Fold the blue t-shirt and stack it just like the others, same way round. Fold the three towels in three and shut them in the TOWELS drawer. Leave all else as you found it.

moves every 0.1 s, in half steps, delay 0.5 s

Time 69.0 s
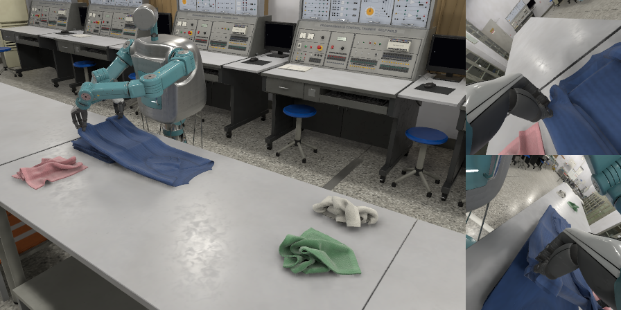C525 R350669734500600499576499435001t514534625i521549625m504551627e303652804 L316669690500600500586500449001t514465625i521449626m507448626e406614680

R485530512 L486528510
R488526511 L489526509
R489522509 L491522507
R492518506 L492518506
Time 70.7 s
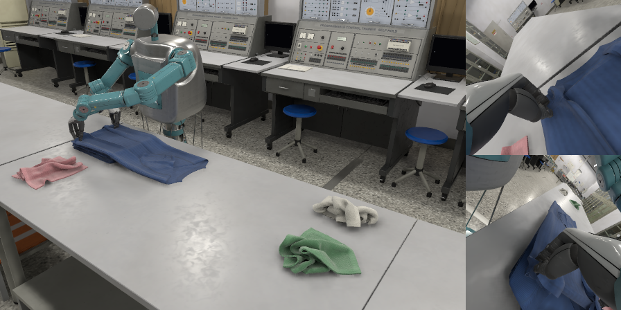C525 R343683739502600498576498435001t514534625i521549625m504551626e301656818 L309682696498600501586503449001t514465625i521449626m507448626e398622687

R494500504t500483499i499519497m500515499 L497502503t501517499i499487499
R494500504i499514497m500512499 L497502501t501512499i500496500
R494500504t500499500i500506499m500503500 L495502502
R494500504t500504501i501496502m500497501 Lt500504500i500502500
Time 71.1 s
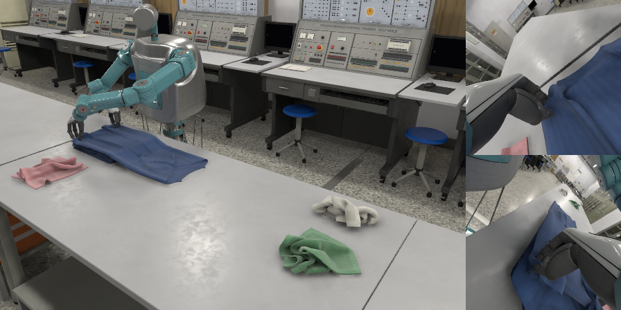C525 R341683740502600498576497435024t515527624i521565626m504567625e301656820 L308683697498600502586503449025t515473624i521434626m504432625e397622687

R495500502t500506501i501493502m500495501 L497500503t500501500
R495500502m500496501 L497500503t500499500i500501500
R492500504 L495502502t500497500
R492500506m500499500 L495502502t500495501
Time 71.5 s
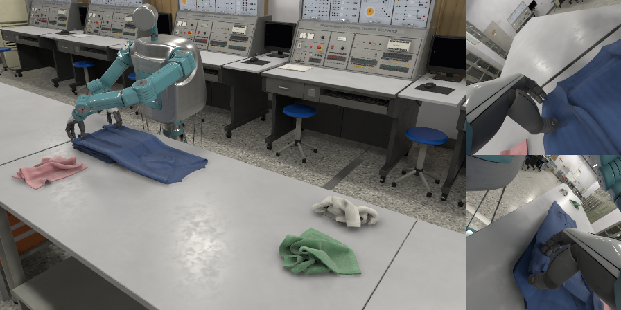C525 R340683742502600498576497435055t515512624i520584623m504581624e300656821 L306683697498600502586503449051t516489623i521423626m504423625e397622688

R494502504t500507499i500496500m500498499 L494500504t500494501
R494502504t501512498i500492499m500496499 L494500504t499494501
R492500504t500499500i500499500m500499500 Lt500494500
R492500504i500502501m500501501 L497502503t500495500
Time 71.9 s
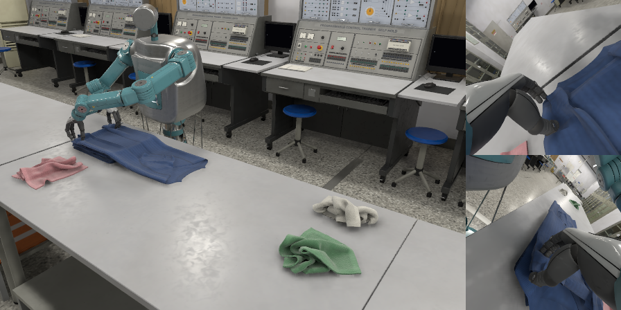C525 R338683742502600498576497435045t515517624i521577625m504577625e300656822 L306683698498600502586502449051t516489623i521424625m504423625e396622688

Ri500504501 Lt500495500
R499500502i500503500 L497502501t500495500
R499494502i500502500 L497494501
R497484501 L497484501
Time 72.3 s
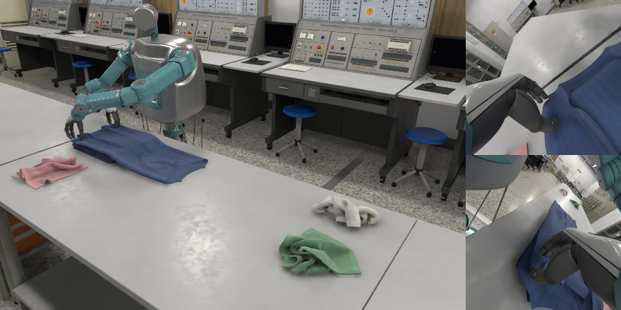C525 R337683743502600498576497435034t516524623i521573625m504575625e299655823 L305683698498600501586502449047t515485624i521424625m504423625e395622689

R498472499i500500501 L497472501
R500462500i500499500 L501462498t500501500
R503452497 L504452495t500502500
R506448494 L508448496
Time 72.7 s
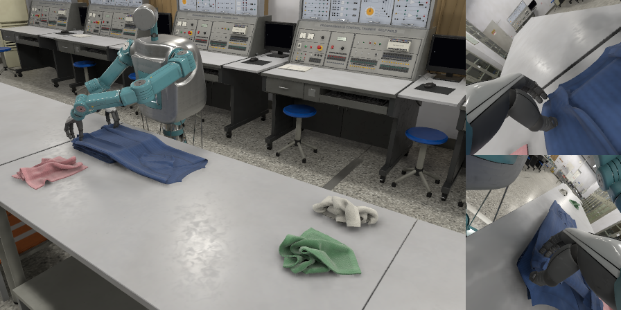C525 R337682744502600498576497435044t515517624i521577625m504577626e299655824 L305682699498600501586502449043t515482625i521424625m504423625e394622689

R506466496 L505464498t500502500
R503488499
L500500500500500500500
R500500500
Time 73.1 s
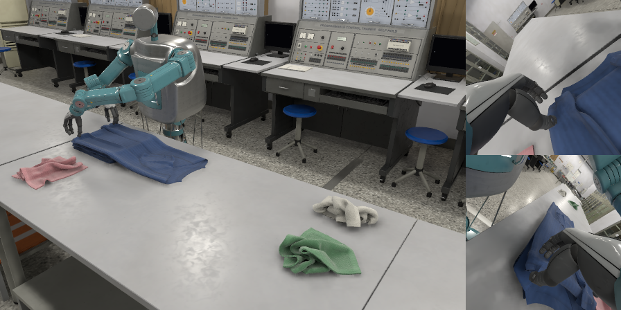C525 R337673743502600498576497435044t515517624i521576626m504577626e297653821 L305673698498600501586503449043t515481624i521424625m504423625e396618687

L503500499
R505502498501500503500 L513502494499500497500
R509504493502500505500 L524502487497500497500e517490487
R512504489502502505500 L529504483498500495500e520488486
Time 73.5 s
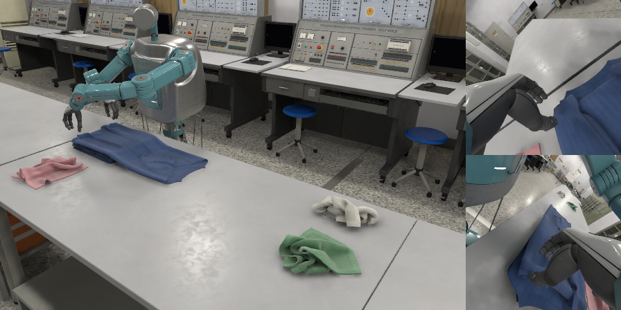C525 R337670743502600498576497435044t515517624i521576625m504577626e296651819 L305670698498600501586503449044t515482624i521424625m504423625e397616686

R512504489505502504500 L531504483498500495500
R510506491505500504500 L531506483498500495500
R510506489504500506500 L532506481496500494500
R512508489504500506500 L532508481496500492500
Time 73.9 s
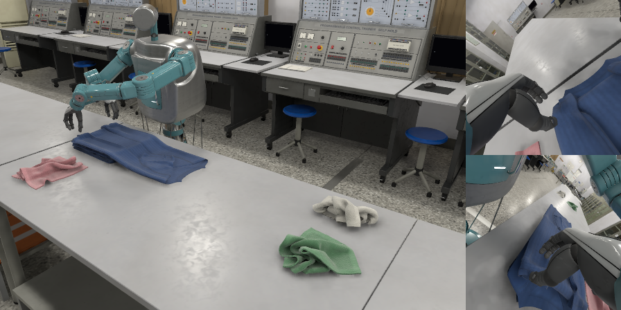C525 R339671742500600499576500435044t515517624i521576625m504577626e296651817 L309670696499600500586501449044t515483624i521424625m504423625e399615684

R514510490504500506500 L531510483496500492500
R512512489504500506500 L531512485496500492500
R513514487504500506500 L531514485496500494500
R515520488504500506500 L531520483498500495500
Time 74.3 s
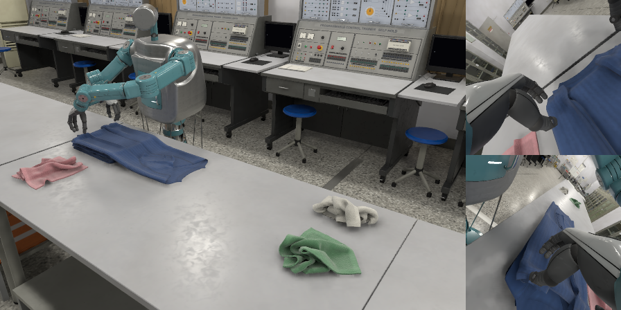C525 R341672740497600503576504435044t515517624i521576625m504577626e298651813 L316672692503600497586496449044t515483624i521424625m504423625e403614682

R513524487502500505500 L531524485498500495500
R510524489503500503500 L525526488498500495500
R509522493503500503500 L517522493498500495500
R500516500 L504516499
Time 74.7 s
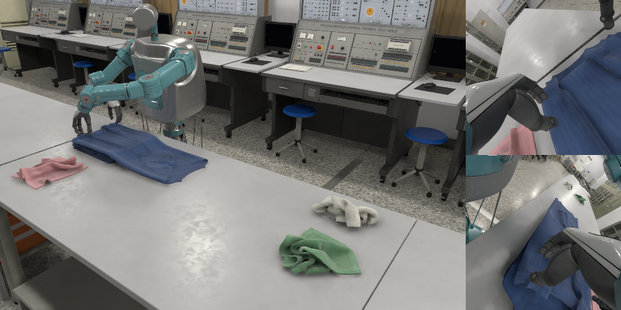C525 R343674738493600506576509435044t515517624i521576625m504577626e299651808 L322674689508600495586491449044t515483624i521424625m504423625e408614680

R489510507 L491510507
R480506514 L480508514
R475504519 L475504519
R472502520 L472502520e471494511
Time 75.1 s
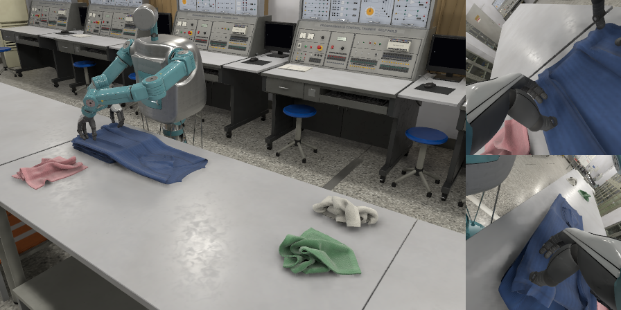C525 R345679736490599509575513436044t515517624i521576625m504577626e302652805 L327679687511599493585487450044t515483624i521424625m504423625e411616679

R469502521 L469500521
R469502523 L469500523
R466500524 L468500525
R467500522 L467500522
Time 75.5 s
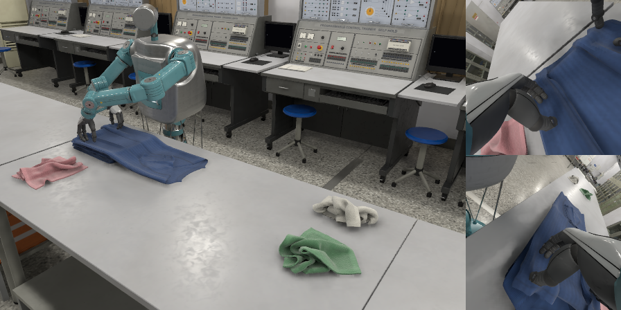C525 R342681738490599509575513435044t515517624i521577625m504577626e300652809 L324681689512599493585486450044t515483624i521424625m504424625e407617680

R467500522 L467500522
R469500521i500498500 L469500521
R471500522 L472500520
R472500520 L472500520i500499500
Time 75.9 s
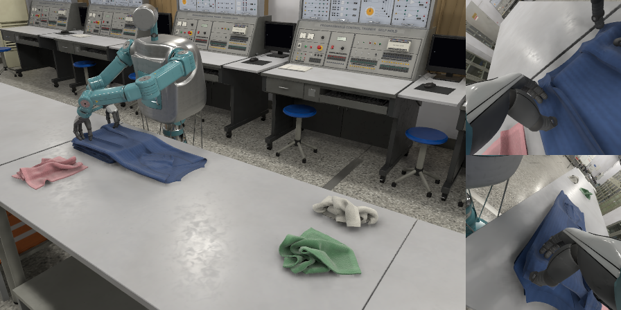C525 R335681743490599508575513435045t515517624i521577626m504577626e297651816 L317681694512599493585486450044t515483624i521424625m504424625e401616683

R472500520 L474500521
R475500519i500498499 L475500517
R478500516 L478498514
R484498509i500498499 L483496511
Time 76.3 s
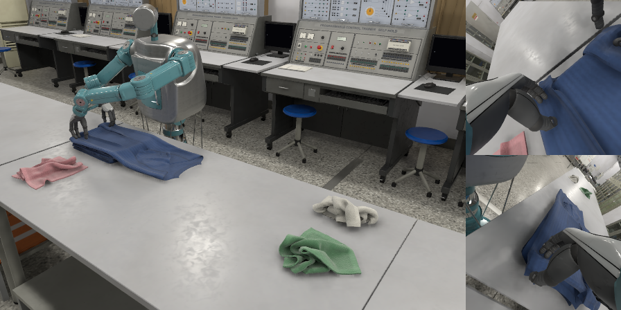C525 R329681748490599508575513436045t515517624i521577626m504577626e294650822 L311681698512599493585486450043t515483624i521424625m504424625e394617688

R489496507499500497500i500498500 L489494509501500504500
R494488504496500494500i500500501 L492488504504500508500
R497480503494500494500 L495482502506500508500
R497474503494500494500i500501500 L497476503506500508500
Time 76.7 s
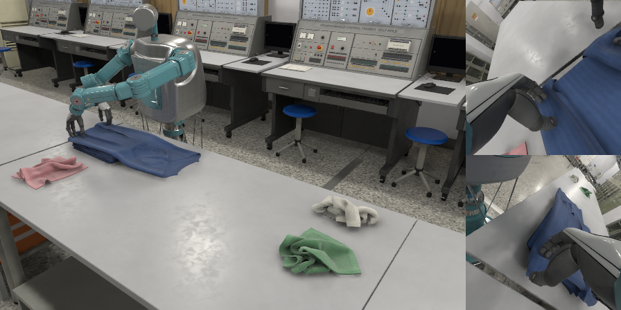C525 R323681752490599509575513435044t515517624i521576625m504577626e292648827 L305681702512599493585486450044t515483624i521424625m504424625e389617692

R497472503494500494500 L497472503504500508500
R497470501496500494500 L498468499504500508500e511482487
R499468502496500494500 L500468500504500506500
R497468501496500494500 L502468501504500506500
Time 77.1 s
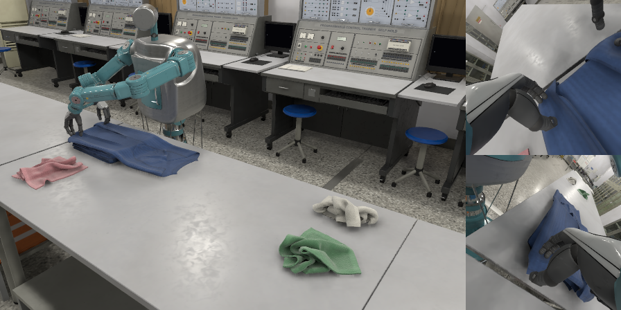C525 R322678753493600505576508435044t515517624i521576626m504577626e291647830 L303678704507600496586492449044t515483624i521424625m504424625e389617692

R497470501496500494500 L500470500502500505500
R500482500 L500482500
L500496500502500501500
hold
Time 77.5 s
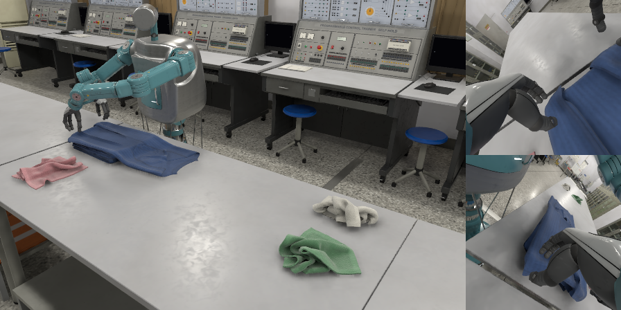C525 R322671753498600501576503435044t515517624i521576625m504577626e290646831 L303671704502600499586498449044t515483624i521424625m504424625e392614689

hold
R500500500 L500500500 B500501500
B499506500
B498516500
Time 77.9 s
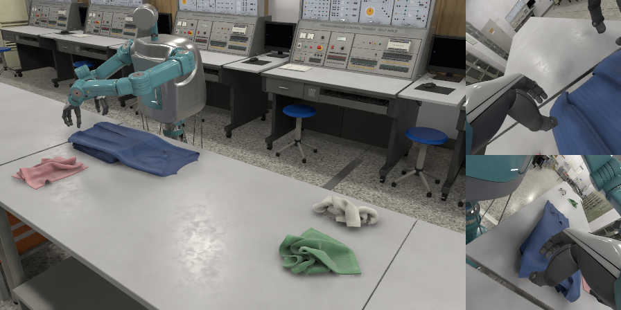C525 R322668753500600500576500435044t515517624i521576625m504577626e289645831 L303668704500600500586500449044t515483624i521424625m504424625e393613688

B496528500
B494539500
B493548500
B492554500
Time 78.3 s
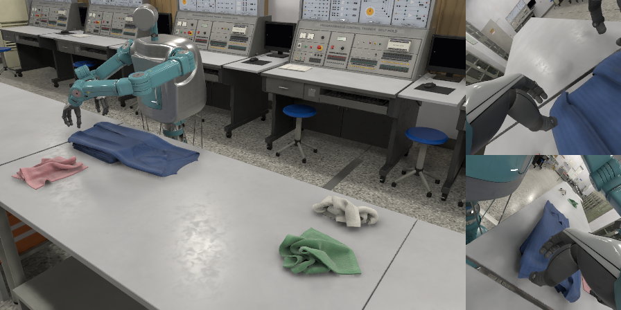C525 R323668752500600500576500435044t515517624i521576625m504577626e290645831 L304668703500600500586500449044t515483624i521424625m504424625e394613687

B492559500
B491562500
B491563499
B491561499
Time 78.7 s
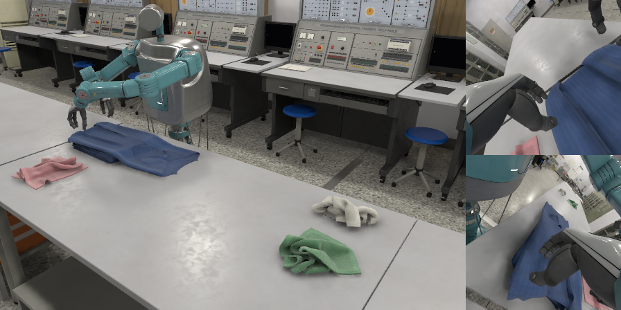C525 R336668743500600500576500435044t515517624i521576625m504577626e303645821 L317668694500600500586500449044t515483624i521424625m504424625e407613677

B492557500
B493551500
B494544500
B495535500
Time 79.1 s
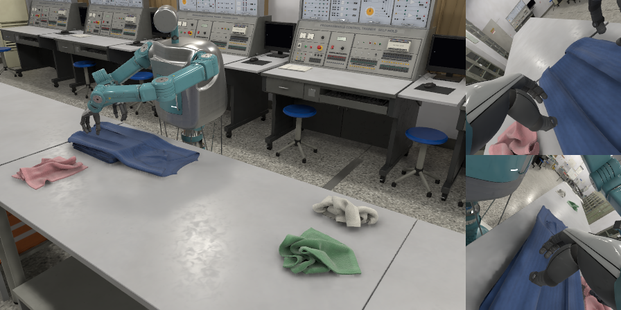C525 R361668724500600500576500435044t515517624i521576625m504577626e326645805 L342668675500600500586500449044t515483624i521424625m504424625e429613661

B496525500
B498513500
hold
hold
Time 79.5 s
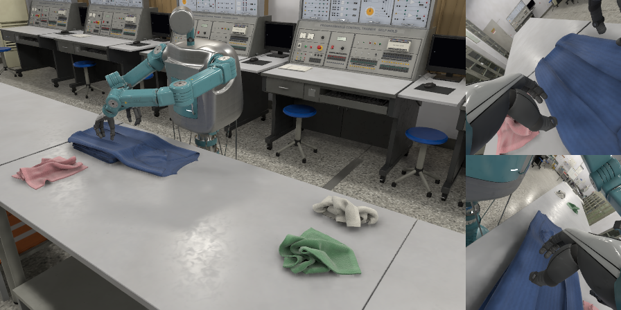C525 R379668711500600500576500435044t515517624i521576625m504577626e345645791 L360668662500600500586500449044t515483624i521424625m504424625e448613647

hold
hold
hold
hold
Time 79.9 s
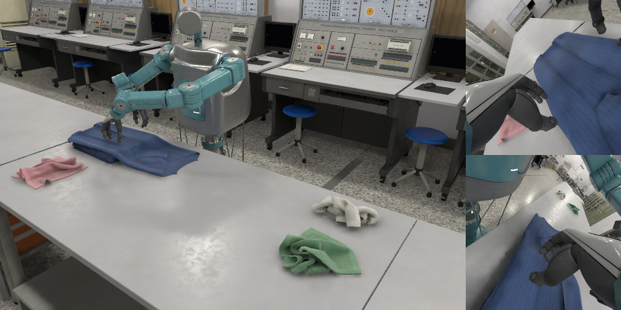C525 R383668708500600500576500435044t515517624i521576625m504577626e351644787 L364668659500600500586500449044t515483624i521424625m504424625e454613643

hold
R511500493t500505500i500496500m500494499 L509500493t500495500i500505500m500505500
R522500484 L519500488
R531500479i500496500 L525500481t500495500i500505500m500505500
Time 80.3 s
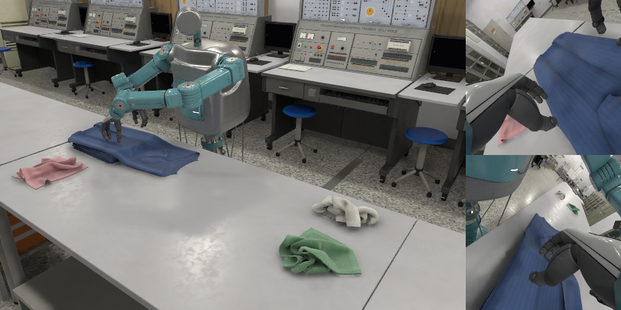C525 R383668708500600500576500435044t515517624i521576625m504577626e350645787 L364668659500600500586500449044t515483624i521424625m504424625e454613643

R536500476t500504500i500496500m500496500 L528500480t500499500i500501500m500501500
R541500474i500498500m500499500 L533500478t501493498i500505499m500502499
R546500469t501512497i500493498m500496499 L537502473t500498500i500502500m500502500
R555502464t500501500i500499500m500500501 L543502468t500495499i500503499
R561502460t500508498i500495499m500497499 L548502464t501489498i500507499m500504500
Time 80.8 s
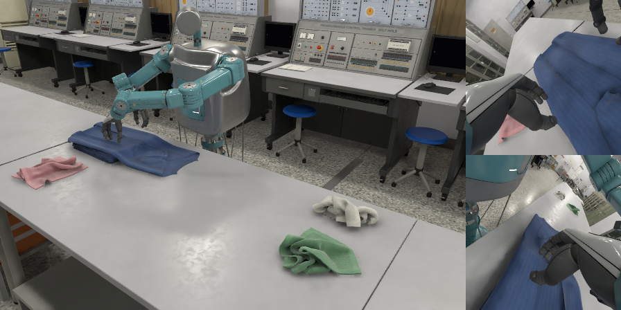C525 R386668706500600500576500435036t515521624i521573625m504572625e351646783 L366668658500600500586500449036t515479625i521428625m504428625e457614641

R568502456t499496501i500502501m500500501 L556502460t499500500i500501500m499500500e553496476
R573504453 L559504457t500495499i500504499m500502499e557496477
R579506449m500501501 L562504456t499507501i500496501m500499500e560498480
R582506446 L564506454t500505501
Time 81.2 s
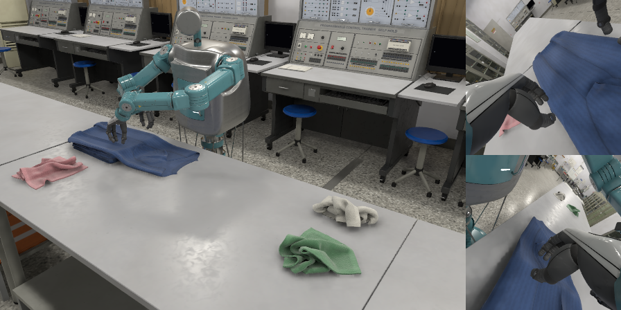C525 R395668700500600500576500435025t516528623i521567624m504569624e354648774 L374668652500600500586500449029t516475624i521431625m504430625e465614636

R584506446 L567506453m500499501
R583508448 L567508453
R580510452 L562508456
R575512454499498497500 L559512459
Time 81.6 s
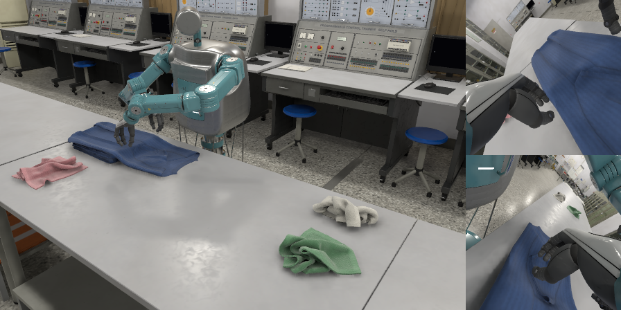C525 R412669689500600501576501435027t515526624i521569625m504569625e362650760 L387669642500600500586500449021t515470623i521435624m504432624e477614631

R569516458497498497500 L554516461502500501500
R562520460e529486464 L548522466e540502499
R554522466e516476465 L542522470499500502500
R546518471e513474469 L536520474499500502500
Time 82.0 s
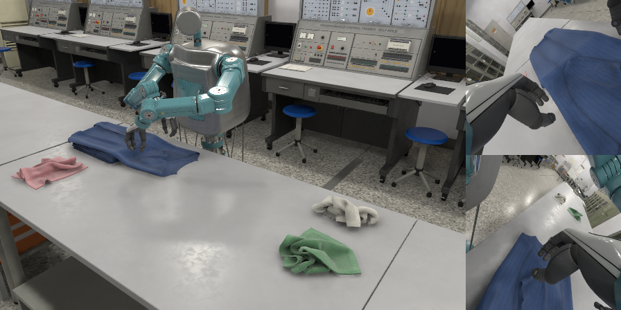C525 R429671678500600501576501435028t515525624i521569625m504569625e373650746 L401670632500600500586500449029t515475624i521432625m504431625e490615629

R540516476499500497500e511478474 L531520479
R535516478e508478477 L525518481
R529516483e507478479 L522514484
R524512485498502499500e506478483 L520512486502500501500
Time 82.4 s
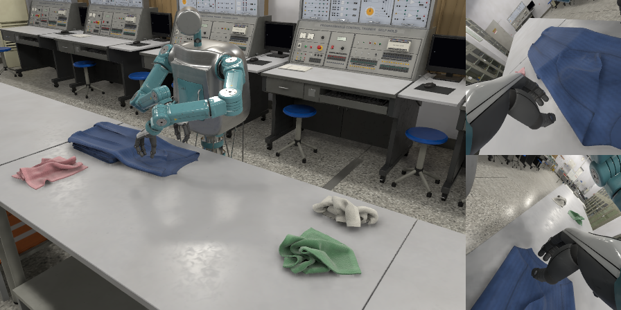C525 R442674670501600500576499436028t515525624i521569625m504569625e380648737 L410674626499600501586501449029t515475624i521432625m504431625e499616629

R513506492e501486490 L511508491
hold
R500500500
hold
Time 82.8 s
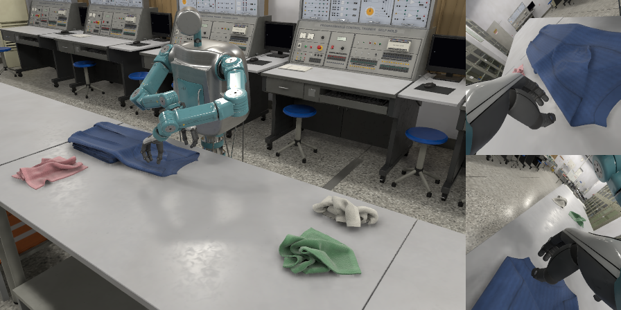C525 R450678665502600499576498436028t515525624i521569625m504569625e383643731 L417678621498600501586502449029t515475624i521432625m504431625e503617629

hold
hold
L499500502
R499500502 L499500504
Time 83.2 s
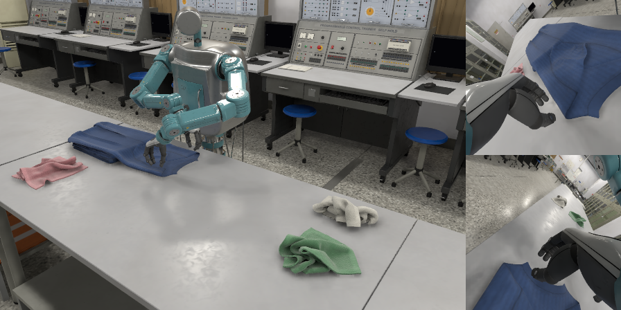C525 R452679663502600498576498435028t515525624i521569625m504569625e383641730 L419679620498600502586503449029t515475624i521432625m504431625e504618629

L499500502
hold
hold
R497502508500498500500 L501504504
R497504516e484494505 L501508509
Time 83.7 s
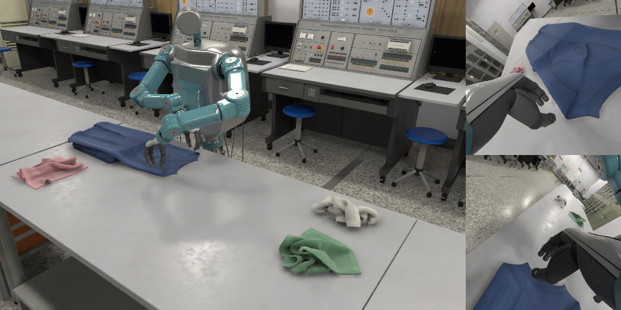C525 R453679663502600498576498435028t515525624i521569625m504569625e383641730 L419679620498600502586503449029t515475624i521432625m504431625e504618629

R498508523500498500500e475488504 L504512512500502500500
R497512527500498500500e472486507 L506516515
R496520530500496500500e476498513 L507524515500502500500
R495524532500496500500e483508518 L507526515500504500500
R499528527501496498500 L506530513
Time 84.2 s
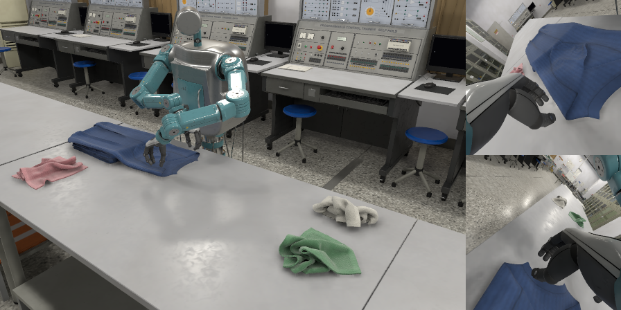C525 R452679665502600498576498436028t515525624i521569625m504569625e382641730 L419680621498600501586503449029t515475624i521432625m504431625e504618629

R499530521501496498500 L503530510500504500500
R499530515500496500500 L502528505
R499530510 L502524505
R500524506 L501518503
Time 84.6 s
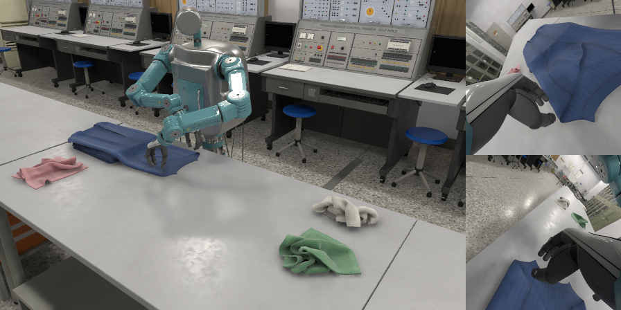C525 R452683671502600498578497437028t515525624i521569625m504569625e377640733 L420684624498600501585503447029t515475624i521432625m504431625e505620630

R501518504500498500500 L500514500
R501510503 L500508500500502500500
hold
hold
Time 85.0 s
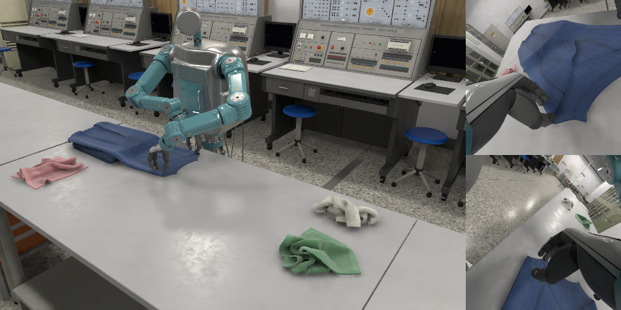C525 R451690675502600498579497439028t515525624i521569625m504569625e376643736 L421690626498600502584503446029t515475624i521432625m504431625e505622631

hold
R500502500t501499501 L500502500
R500506500 L500504500
R500508500 L500506500
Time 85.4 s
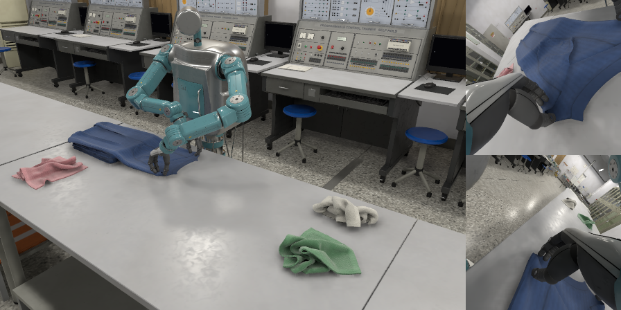C525 R452692675502600498580497440028t515525624i521569625m504569625e376644737 L421692626498600502583503445029t515475624i521432625m504431625e504623631

R500508500
R500510500 L500504500
L500506500
Rt501500500
hold
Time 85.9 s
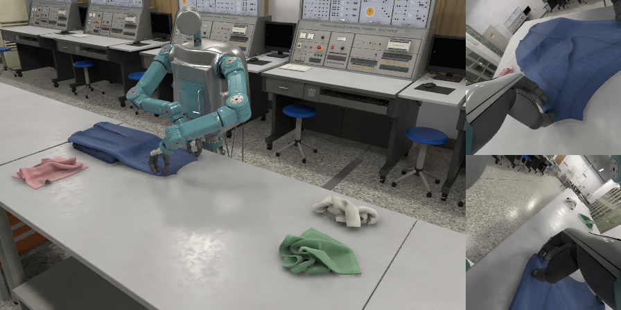C525 R452693675502600498580497440029t515525625i521569625m504569625e377644737 L421692626498600501584503445029t515475624i521432625m504431625e504624631

hold
Rt500506500i500496501m500495500 Lt500495500i500504500m500504500
R498506499 L500506500
Ri500495500m500494500 Li500505500m500504500
Rt501506500i500493500m500494500 L503506499t500496500i500505500m500504500
Rt500506500i500493500m500494500 L503508497t500496500i500505500m500504501
R500508500t500506500i500494500m500494500 Li500505500m500504501
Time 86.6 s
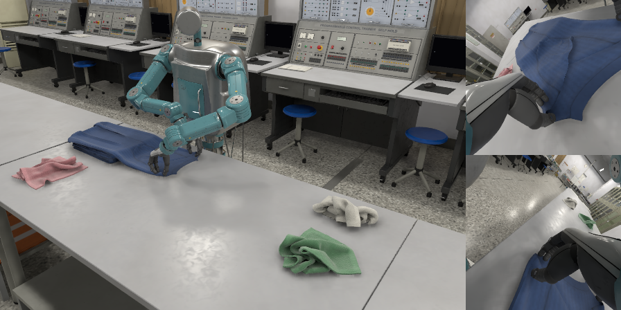C525 R452693675502600498580498440028t515525625i521568625m504568626e377644737 L421693626497600502584503445027t515474624i521433625m504433625e504624631

Rt500507499i500492499m500494499 L503508499t500496500i500505500m500504500
Rt501507499i500493499m500494499 Lt500496500i500505500m500505500
R498506499t501507500i500494500m500494500 Lt499495500i500506500m500505500
Rt501506500i500495500 Lt499495500i500506500m500505500
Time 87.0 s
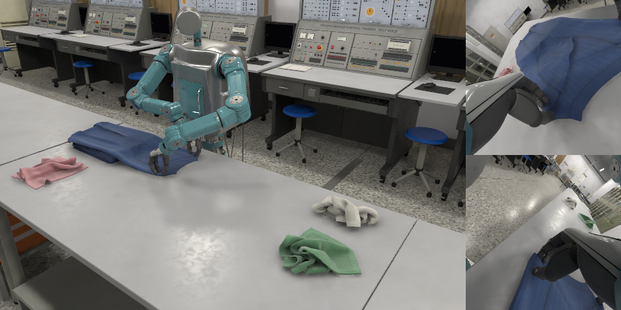C525 R451693675502600498580498440017t515530625i521562626m504561626e377644737 L420693626497600502583503445017t515470624i521437625m504437625e504624631

R500508500t501506500i500494499m500495500 Lt500494500i500507500m500505500
Rt501504499 Lt500493500i500508499m500505500
Rt502518494i499489496m500495497 Lt500492499i500508498m500506500
R500508500t504531487i497482491m501490494 Lt500492499i500505498m500501499
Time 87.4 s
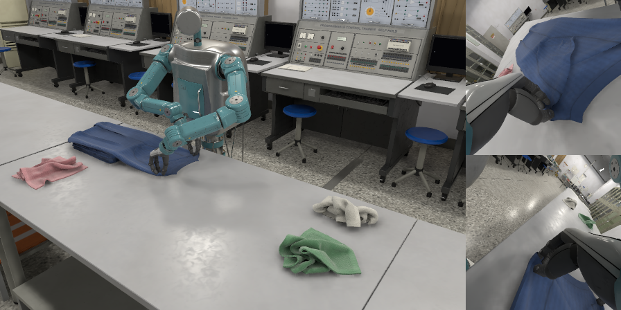C525 R452693675502600498580497440003t514535625i521554625m504554625e377645737 L420693626497600502584503445009t516466625i521442626m504442625e504624631

Rt506540480i496476487m501487492 L505508498t501482494i499511496m500506497
Ri496477488 Lt503469487i498518492m501510495
R499506497m500488493 Lt505460479i497524487m501513493
Rt506537481 L503508499m501511495
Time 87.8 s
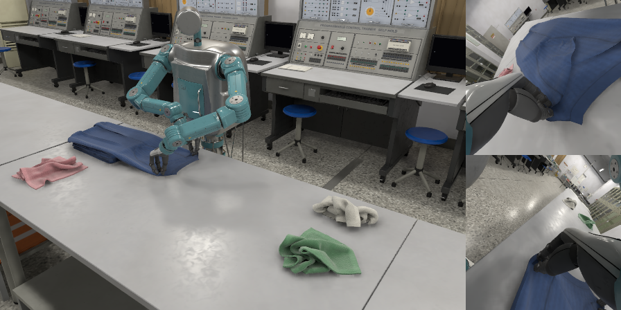C525 R452693675502600498580497440000t514536626i522550626m504551626e377645737 L420693626497600502584503445002t515464626i521448626m504445626e504624631

R498508499 Li497525487
hold
hold
hold
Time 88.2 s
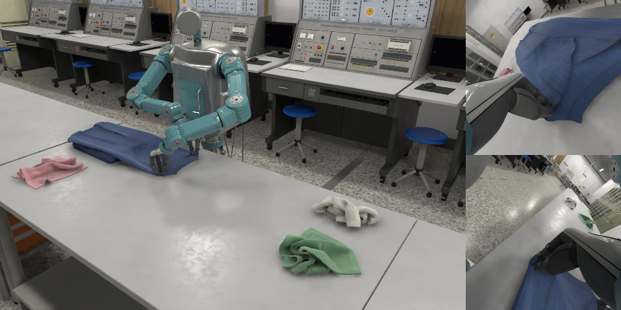C525 R452693675502600498580497440000t514539625i522549625m506550625e377645737 L420693626497600501583503445000t515463626i521450625m504449624e504624631

hold
R499502497 L503504499
R500496494502502501500 L501498496499500497500
R501488492 L501492496
R501482490501500503500 L500486494
R504480489501500503500 L501482492499500497500t504463481
R506480483501502503500 L501480490497500497500
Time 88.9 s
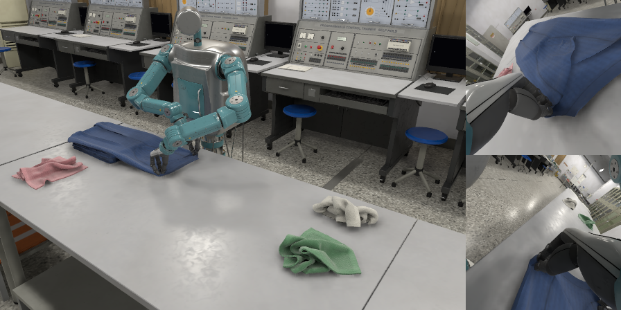C525 R452693675502600498580497440000t514539625i522548625m508550625e377645737 L421693626498600502584503445000t516461625i522449626m505450624e504624631

R507482479 L500482487
R508484475502500501500 L501484484500502500500
R512486472 L503486480
R513490469 L502486475500502500500
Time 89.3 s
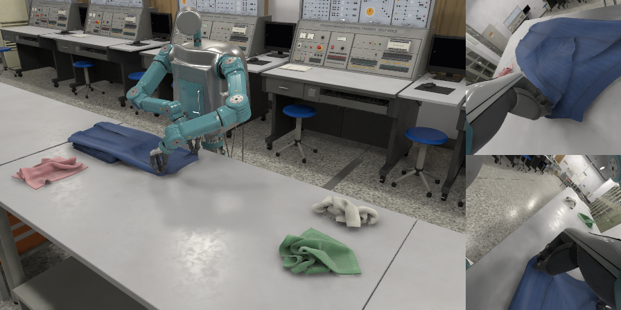C525 R452690673501600499580499439000t514539625i522548625m508550625e378643734 L421690625499600501584501445000t515459625i522449626m505450624e504623631

R515492469 L502488475
R515494469 L504492476500502500500
R514496473 L503496478
R512498477 L502498482498502499500
